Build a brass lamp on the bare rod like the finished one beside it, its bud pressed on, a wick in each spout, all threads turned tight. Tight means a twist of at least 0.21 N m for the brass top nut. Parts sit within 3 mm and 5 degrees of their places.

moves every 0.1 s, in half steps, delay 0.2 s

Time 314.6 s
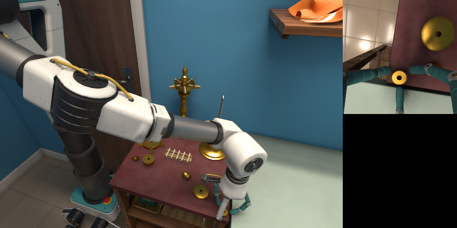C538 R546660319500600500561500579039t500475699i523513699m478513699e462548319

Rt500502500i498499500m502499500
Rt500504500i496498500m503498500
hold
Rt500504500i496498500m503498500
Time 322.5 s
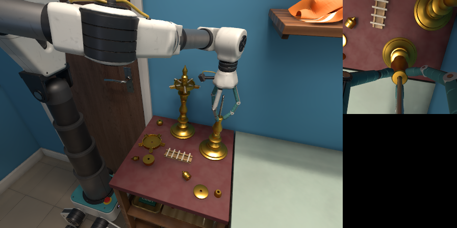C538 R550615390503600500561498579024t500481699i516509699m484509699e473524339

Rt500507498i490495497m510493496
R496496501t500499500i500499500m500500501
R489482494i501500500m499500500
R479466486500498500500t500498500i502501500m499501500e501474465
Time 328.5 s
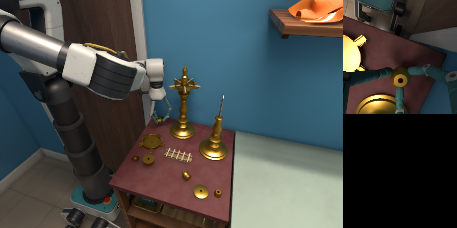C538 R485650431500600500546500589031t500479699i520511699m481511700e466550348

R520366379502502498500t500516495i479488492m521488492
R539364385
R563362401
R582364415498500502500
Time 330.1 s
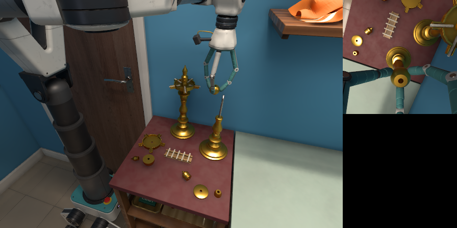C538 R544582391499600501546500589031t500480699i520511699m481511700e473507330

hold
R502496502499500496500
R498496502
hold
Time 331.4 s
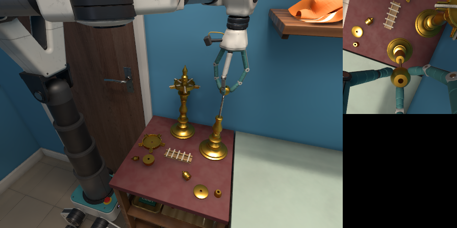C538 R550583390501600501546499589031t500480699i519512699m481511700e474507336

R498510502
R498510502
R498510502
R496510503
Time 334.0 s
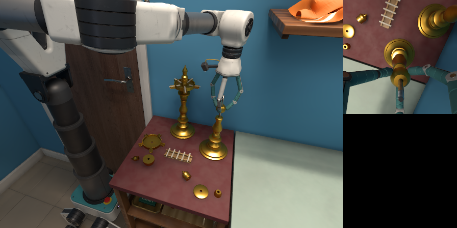C538 R550605390501600501546499589031t500479699i519511699m481511699e474518337

hold
hold
hold
hold
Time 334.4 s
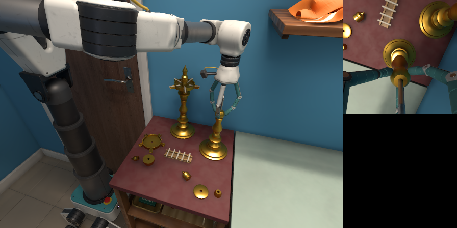C538 R550610390501600501546499589031t500479699i519511699m481511699e473522338

Rt500507498i489494496m512494496
R498494502t500499500i500500501m500500501
R496480501500504500500i501500500m499500500
R495462495500506500500t500498500i501501500m499501500
R490440480500514500500t500498500i501501499m499501499
R484430463500520500500t500497500i502502500m498501500
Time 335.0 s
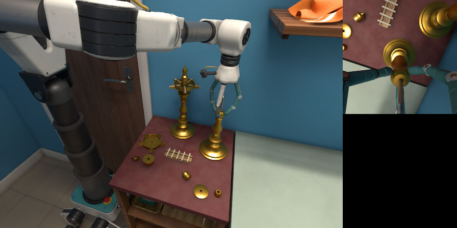C538 R550608390501600501546498589035t500478699i521512700m478512700e473521338

R475438440500528500500t500491500i508504500m493504500e491462428
R467460419498534502500t500486500i512507500m489506500
R459506400498538502500t500488500
R455552391498538502500i506503500
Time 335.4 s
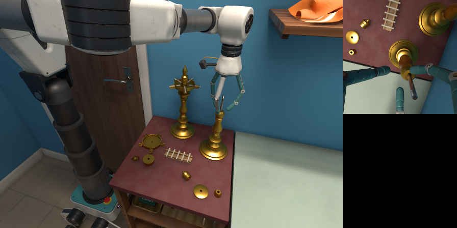C538 R548599384501600501556498583045t500471699i525515699m475515700e473517331

R455594391500536502500m498501500
R456618397500532502500e461560420
R457632405500530500500e461564433
R459638411498528500500e462568447
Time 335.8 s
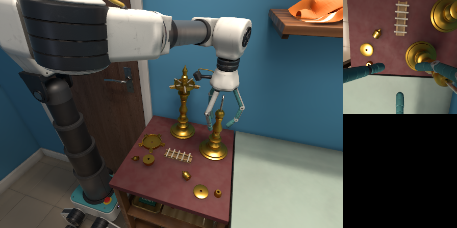C538 R541607367501600501571499570063t500462699i533519699m467519700e468518315

R461640412498530500500e462570455
R461642412500532500500e461570459
R463640410500536500500
R464636416500536500500
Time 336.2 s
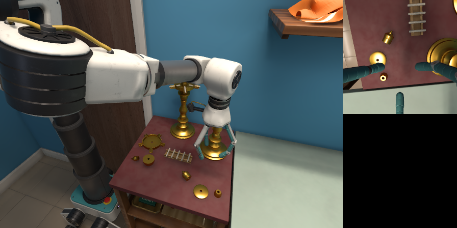C538 R535628352500600500582500558064t500462699i533519699m467519700e462528305

R469618433498530500500
R478596456498522500500
R487560478
R494532493
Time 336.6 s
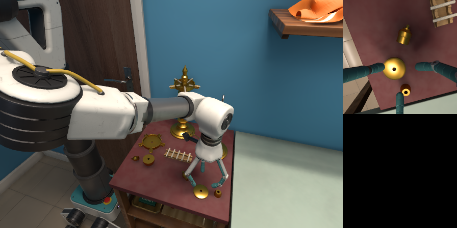C538 R530649339499600500591500542064t500462699i533519699m467519700e456539300

R498510498500502498500
hold
hold
hold
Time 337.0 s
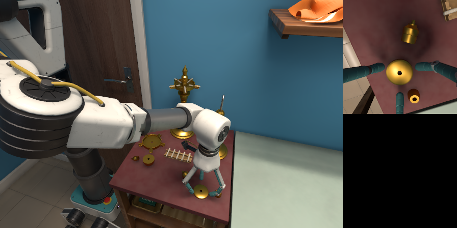C538 R529655337500600500592500539064t500462699i533519699m467519700e454543301

R498508502
R498520502
R496530503
R498532502
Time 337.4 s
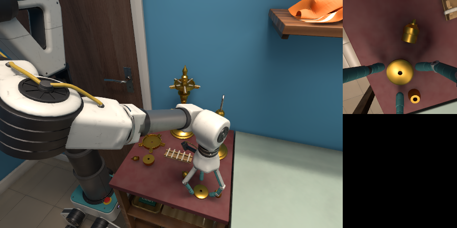C538 R529656337500600500592500539064t500462699i533519699m467519700e454543301

R498524502
hold
hold
Rm499501500
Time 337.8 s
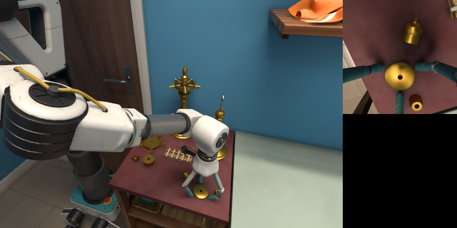C538 R529661337500600500592500539063t500462699i533519699m467519699e454546303

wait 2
Rt500504500i496498500m504498500
hold
Rt500504500
R496500503t500504500i496498500m504498500
Rt500504500
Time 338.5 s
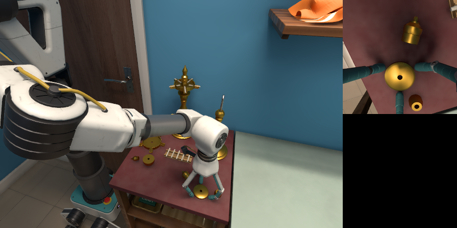C538 R529661337500600500592500539059t500464699i532518699m469518699e454547303

Rt500504500i496498500m504498500
Rt500499500i496498500m504498500
Rt500500501i500500501m500500501
Rt500506499i493495499m508496499
Rt500514497i485491496m516491496
Rt500518495i478487493m522488493
Rt500516496m521488494
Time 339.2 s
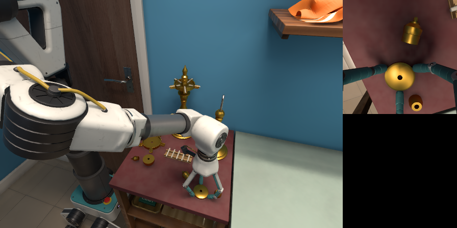C538 R529661337500600500592500539052t500468699i528516699m472516699e454547303

Ri479488494
hold
R499488504i480489494e506488501
R500464508
R505426522i479488494
R508384539
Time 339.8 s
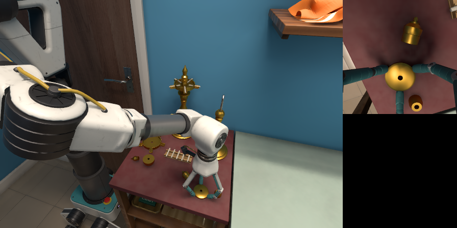C538 R529661337500600500592500539050t500470699i527516699m473516699e454546303

R514354558
R517340572498500502500e529420504
R521334581e537420519
R522334583e536418525
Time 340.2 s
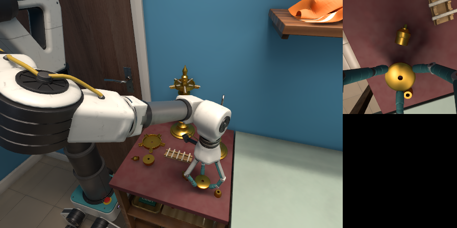C538 R531647342500600500592500539050t500470699i527516699m473516699e456539300

R522334583e535420531
R522334585500500502500e537420541
R524336587e535420548
R527338590e540422563
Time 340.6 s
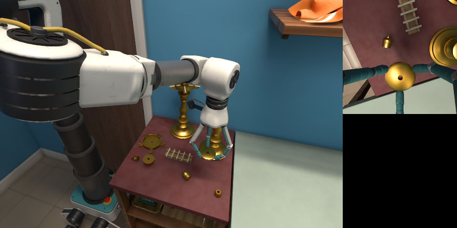C538 R534622354500600500592500539050t500470699i527516699m473516699e461526303

R535348597e539430578
R540364604i478489494m521489494e541436596
R545392607500500498500
R544426603
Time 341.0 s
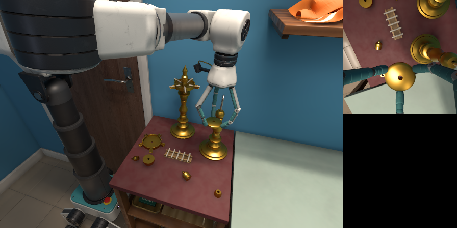C538 R539597367499600500592501538050t500470699i527516699m473516699e467514312

R542460593
R539484580499500496500
R531498561
hold
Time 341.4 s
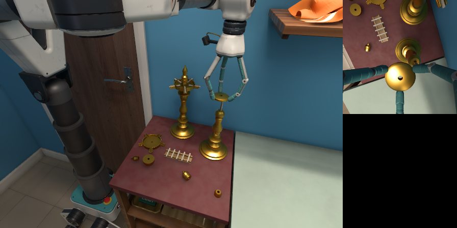C538 R546583383499600500592501538050t500470699i527516699m473516699e472508328

R508500517
hold
hold
hold
